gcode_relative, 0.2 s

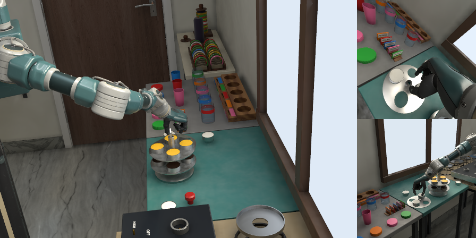R 588 -80 860, -2 16 -99, 98 17 1, 20, tips 15 23 124, 15 72 126, 6 44 74, -10 40 66, -21 40 59. Base. Camera 125 -1631 1745, 26 85 -46, 94 -34 -9

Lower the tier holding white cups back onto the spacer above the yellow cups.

G91 G1 X0.0 Y0.4 Z-3.5 A0.0 B0.0 C-0.2 S19.7
